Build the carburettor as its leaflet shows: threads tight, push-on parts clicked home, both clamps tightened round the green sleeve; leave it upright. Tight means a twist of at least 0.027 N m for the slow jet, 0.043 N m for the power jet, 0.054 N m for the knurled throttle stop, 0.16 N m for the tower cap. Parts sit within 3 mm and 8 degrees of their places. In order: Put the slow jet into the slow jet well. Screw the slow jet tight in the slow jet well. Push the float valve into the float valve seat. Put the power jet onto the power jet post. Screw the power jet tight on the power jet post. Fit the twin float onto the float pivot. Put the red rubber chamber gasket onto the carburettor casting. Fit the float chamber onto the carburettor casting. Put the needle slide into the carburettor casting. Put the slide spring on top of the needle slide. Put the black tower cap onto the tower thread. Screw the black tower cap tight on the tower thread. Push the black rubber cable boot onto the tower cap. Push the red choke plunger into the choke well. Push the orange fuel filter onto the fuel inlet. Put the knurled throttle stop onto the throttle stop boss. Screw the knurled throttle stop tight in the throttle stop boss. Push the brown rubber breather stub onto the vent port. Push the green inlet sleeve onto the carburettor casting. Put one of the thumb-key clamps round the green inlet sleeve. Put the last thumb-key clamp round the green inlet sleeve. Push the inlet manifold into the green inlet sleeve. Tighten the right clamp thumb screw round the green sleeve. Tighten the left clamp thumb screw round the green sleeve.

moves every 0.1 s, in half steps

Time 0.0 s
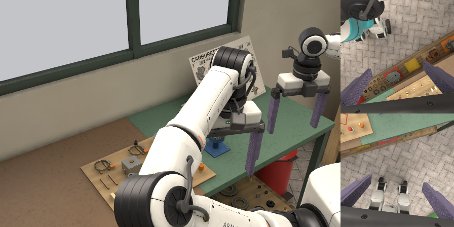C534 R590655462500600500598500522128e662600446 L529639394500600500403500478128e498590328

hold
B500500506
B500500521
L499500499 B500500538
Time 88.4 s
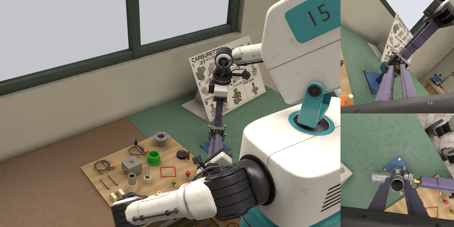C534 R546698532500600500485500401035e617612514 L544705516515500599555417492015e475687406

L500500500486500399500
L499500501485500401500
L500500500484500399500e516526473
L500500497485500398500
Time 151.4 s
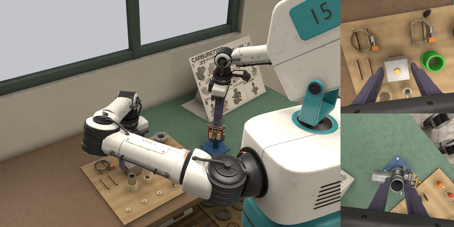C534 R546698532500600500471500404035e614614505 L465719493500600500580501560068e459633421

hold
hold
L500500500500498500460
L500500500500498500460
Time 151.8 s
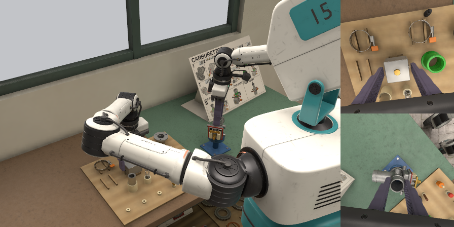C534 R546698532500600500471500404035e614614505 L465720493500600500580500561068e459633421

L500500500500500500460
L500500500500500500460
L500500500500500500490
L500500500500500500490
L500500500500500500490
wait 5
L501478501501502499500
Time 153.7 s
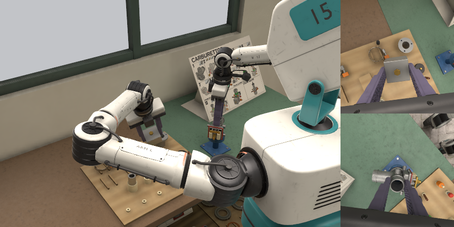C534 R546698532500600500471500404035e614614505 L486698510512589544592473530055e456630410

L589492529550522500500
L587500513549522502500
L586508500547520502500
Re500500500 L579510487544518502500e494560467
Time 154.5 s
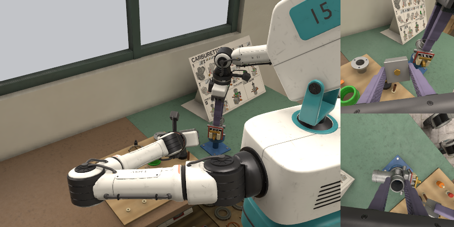C534 R546698532500600500471500404035e614614505 L517700510525551583595472489055e454651397

L520504492510504502500e506542483
L520504492510504502500e513564476
L516504490511504503500e519572468
L517504492513504502500e526578464
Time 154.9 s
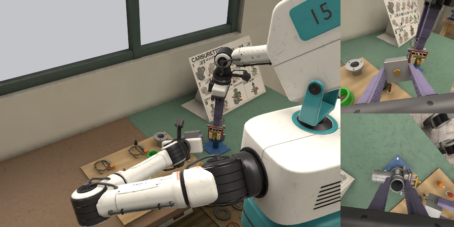C534 R546698532500600500471500404035e614614505 L522700508527543586595476483055e457663392

L514504492513502502500e535582461
L511504492510500502500e539580460
L513504490510500502500e542570463
L514506489513502502500e549570459
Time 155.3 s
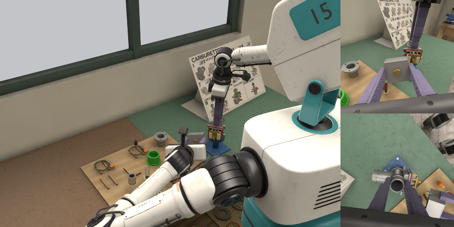C534 R546698532500600500471500404035e614614505 L525701506527536589595478479055e465680384

L522508485518502505500e575588445
L527510482524502505500e597592434
L529512481527502505500e602576433
L533512485528502506500e594556445
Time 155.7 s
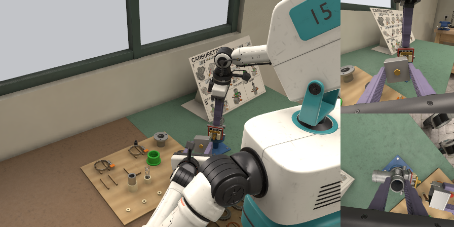C534 R546698532500600500471500404035e614614505 L530703502529522593596486474055e483698370

L540510504535502508500e591550471
L542508523539502509500e575546500
L533504535525500506500
L521498536508500503500
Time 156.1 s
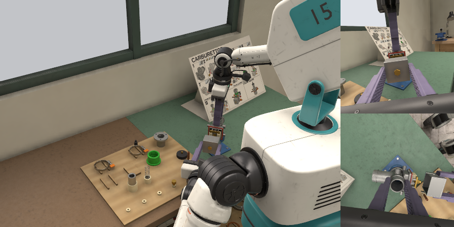C534 R546698532500600500471500404035e614614505 L538705506528500596596498472055e499708369

L509498521
hold
hold
hold
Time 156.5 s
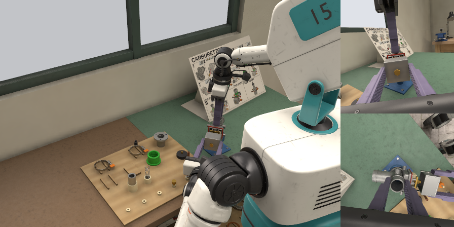C534 R546698532500600500471500404035e614614505 L539705509529501596596498471055e500709372

L499498501503500500500
L499498504
L498498507
L501498510
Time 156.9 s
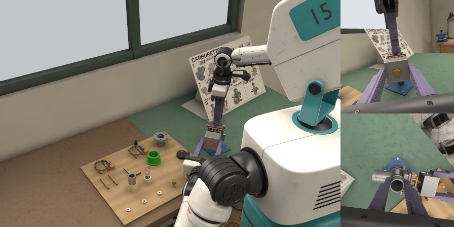C534 R546698532500600500471500404035e614614505 L539705510529499596596499471055e500709373

L504500510
L504500510e510506507
L504498510e511506509
L503498511501500501500e507504510
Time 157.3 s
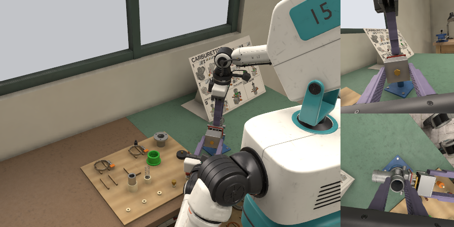C534 R546698532500600500471500404035e614614505 L540704512529499596596499471055e502710375

L503500511e507504510
L504500510e507506510
L503500509e507506510
L501500510e507506510
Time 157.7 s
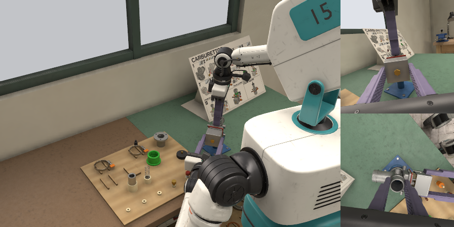C534 R546698532500600500471500404035e614614505 L541704515529499596596499471055e503711377

L503500511e508504511
L503498511e510504510
L504500510e510504510
L504500510e507506510
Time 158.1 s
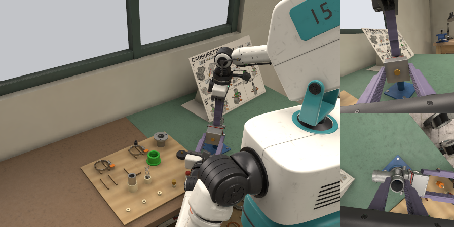C534 R546698532500600500471500404035e614614505 L541704517529499596596499471055e504712379

L504500513e514508512
L505500517e520508515
L505500523e522510517
L507500527e524510522
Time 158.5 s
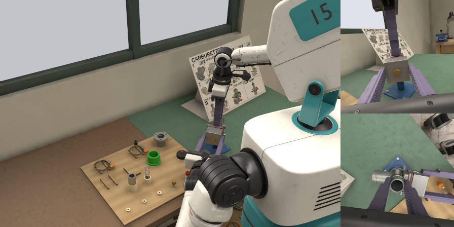C534 R546698532500600500471500404035e614614505 L541704517529499596596499471056e505712380

R501502504500500500500 L500502503500500500500
hold
hold
hold
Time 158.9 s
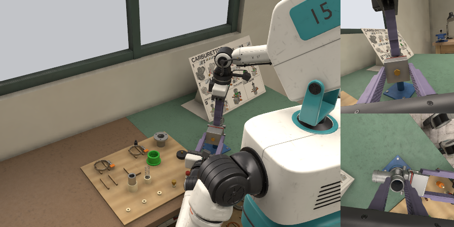C534 R546698532499600500471500404035e615614505 L542704517530499595595499470055e505712380

R500502503
hold
hold
L499500501500498500500
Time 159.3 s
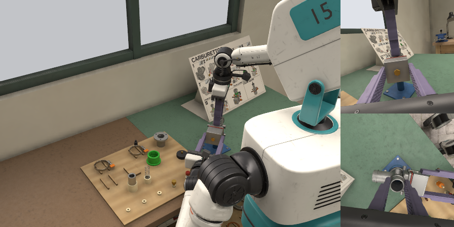C534 R546698532500600500471500404035e614614505 L542704517530499596596499470055e505712380

R500502500
R501502501 L501500504
L503500509
L504500513
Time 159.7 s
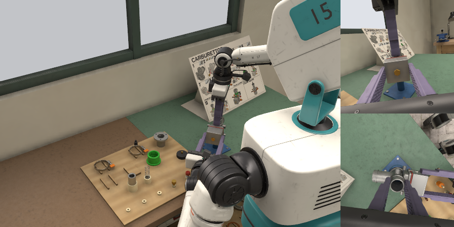C534 R546698532499600500471500404035e615614505 L542704517529499596596499471055e507713380

L504500516
L505500520
L507500521
L508500526
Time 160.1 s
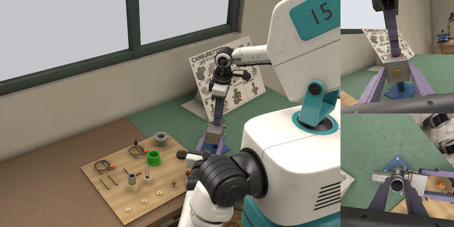C534 R546698532499600500471499404035e615614505 L542704518529499596596499471056e507713380

L508500528
L509500533
L511500537
R501502504499500501500 L499502501
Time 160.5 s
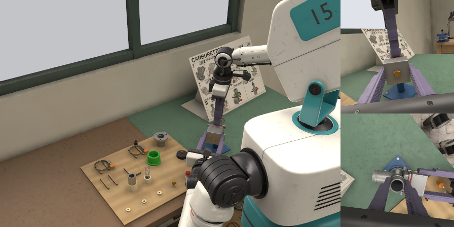C534 R546698532499600500471500404035e615614505 L542704519529499596596500471055e508714382

hold
hold
R500502506 L496502496
hold
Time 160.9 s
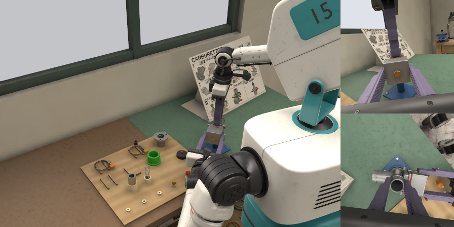C534 R546698532499600499471498404035e615614505 L542704519529499596596499471055e507713382

hold
L500500500
hold
hold
hold
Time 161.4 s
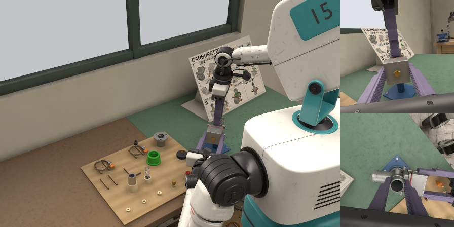C534 R546698532499600498471498404035e615614505 L542704519529499596596499471055e507713382

L500500500
hold
hold
hold
L500500500500500500511
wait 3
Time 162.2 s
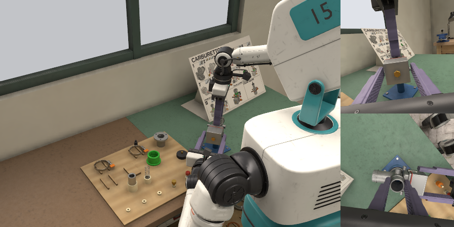C534 R546698532499600498471498404035e615614505 L542704519529499596596499471066e508713382

L499502499
L491502479
L482502456500500500476
L476502446490500504500
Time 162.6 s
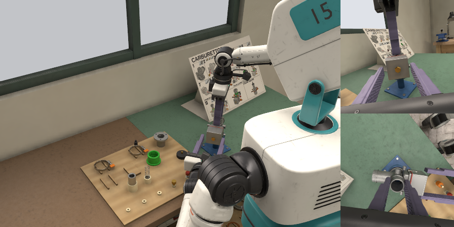C534 R546698532499600498471498404035e615614505 L540705512529501596596499471066e505712376

L466504450479500509500
R500502503504500499500 L443502458466502516500
R500502503506498497500 L417498466457502522500e435472502
R500500503503482497500 L403492471454502522500
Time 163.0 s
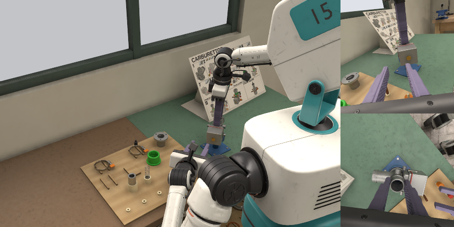C534 R546698532500600500472500404035e614614505 L528704504528525593595503470042e498707370

R501498504501460499500 L399490473454502522500
R501498504501438499500 L397488471454504522500
R501496504501422499500 L397486468454504522500
R501496504501414499500 L397486463454504522500
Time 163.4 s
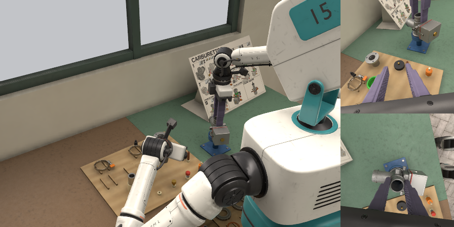C534 R546698531501600500523500403035e615616506 L503702496522563574593508465042e474692378

R501496504500412500500 L399486456451504522500
R501496504503412500500 L402486450450506520500
R500496503503412500500e503502503 L406488446450508520500
R499496504500412500500 L414492439450508520500
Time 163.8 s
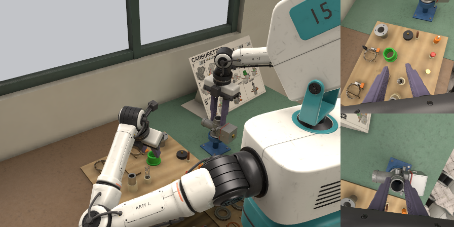C534 R546698532500600500579500439035e616618507 L482699484514588545590508457042e461674387

R500496503500414500500 L422498436450508520500
R500496503503414500500 L436508439449508519500e482454548
R500496503503412500500 L450518445450508517500e485456542
R499498501500412500500 L468524461462506515500e492472532
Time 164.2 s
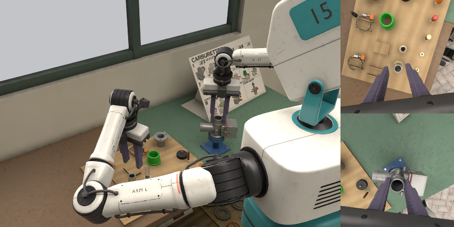C534 R546698532500600500600500493035e617621508 L470700473504599512587503451042e457664396

R500498500501414499500 L486528480476504509500e498486524
R500498500501414499500 L496520493487502504500e498494510
R500500500501414499500
R503500500500428497500
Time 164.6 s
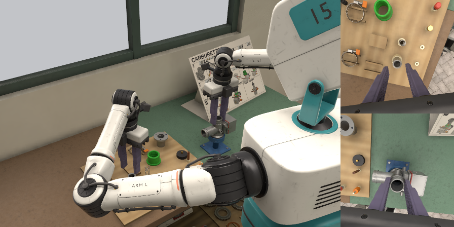C534 R546698532500600501583500556035e617623509 L468704470500600500586500449042e456661400

R503502500501446499500
R501502501501468499500 L500502500
hold
hold
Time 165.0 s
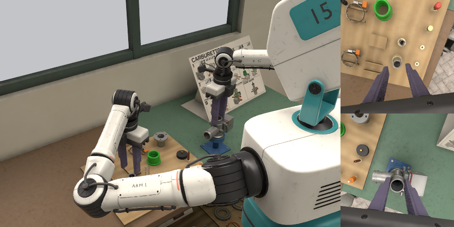C534 R546698532499600500565500576035e618624509 L468704470500600501586500449042e456662400

hold
L501516501e499496496
L501532504e497492494
L501536504500498500500
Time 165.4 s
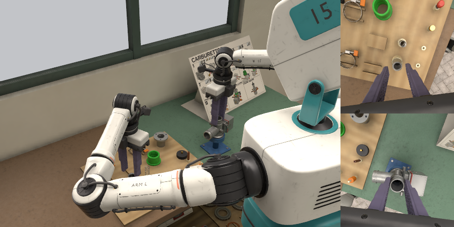C534 R546698532499600500565500576035e618624509 L468709470500600500586500449042e456661399

L501534504
L501530501
L500522500
L500510500
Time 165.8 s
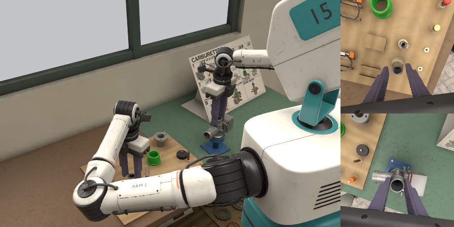C534 R546698532499600500565500576035e618624509 L468715471500600500587500450042e457662398

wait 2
L500500500500500500460
L500500500500500500460
L500500500500500500460
hold
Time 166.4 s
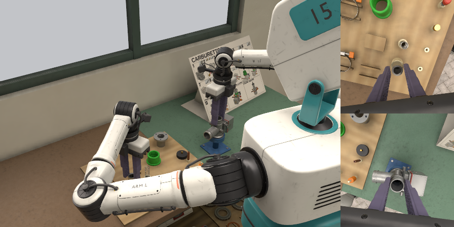C534 R546698532499600500565500576035e618624509 L468715470500600500587500450034e457662398

L500500500500500500466
hold
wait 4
L501480501
L501460501
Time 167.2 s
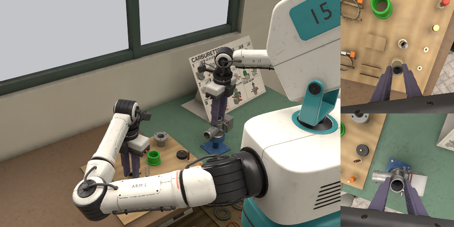C534 R546698532499600500565500576035e618624509 L468712471500600500587500450026e456662398

L501448501e496480510
L501444501e493464513
L508430506e491452517
L520416512503500497500e493446521
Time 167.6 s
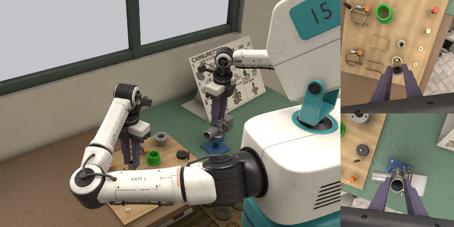C534 R546698532499600500565500576035e618624509 L469698472500600501587500450026e455655400

L539414521516502488500e493450501
L555422531529506475500e493464479
L566442539536506468500
L571462542542506465500
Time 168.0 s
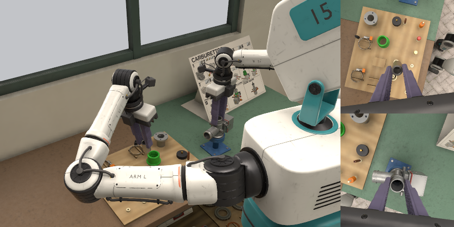C534 R546698532499600501565500576035e618624509 L482683479518596522584496446026e454647398

L571482542543506464500
L570496544543506464500
L570510544545506466500
L570524544546504467500
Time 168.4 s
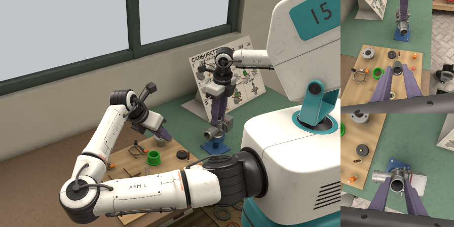C534 R546698532499600500565500576035e618624509 L496682487540579546581494441026e454649385

L568536542546504467500
L566546539546504467500
L563554539546504467500
L560560539544502468500
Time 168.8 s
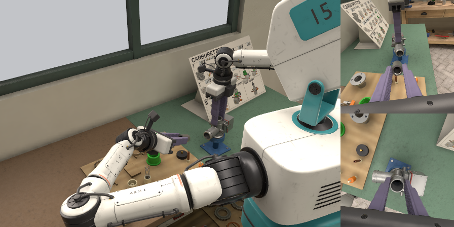C534 R546698532499600501565500576035e618624509 L512693497560542568576495436026e456654378

L554564539544500471500e534622509
L550562538543500473500e564660505
L542548535539498474500
L538530533532498478500
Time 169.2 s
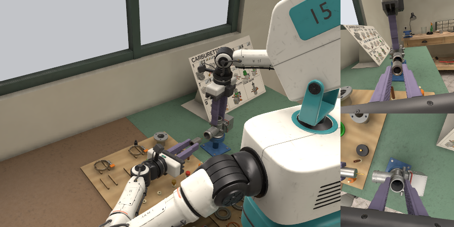C534 R546698532499600500565500576035e618624509 L523704505565506576576499435026e468684380

L535514533519498488500
L530504535
L518502522501500501500
L507500507
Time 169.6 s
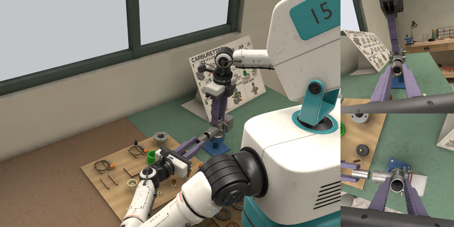C534 R546698532499600500565500576035e618624509 L528705511565499576576501435026e476695385

hold
hold
L503500503
L507500507500498500500
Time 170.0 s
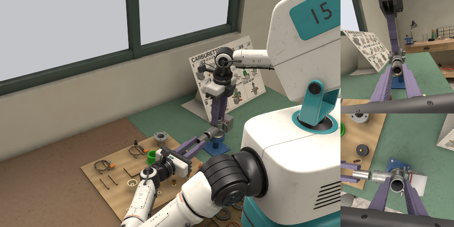C534 R546698532499600500565500576035e618624509 L528705511565500576576501435026e476695386

L510502510
L511500512
L511500512
L511500512
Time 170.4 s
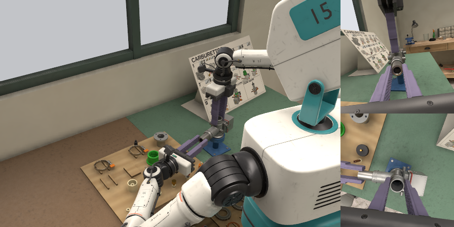C534 R546698532499600500565500576035e618624509 L531705514564500577577501436026e477696388

L511500514
L514500517
L515500519
L515500519
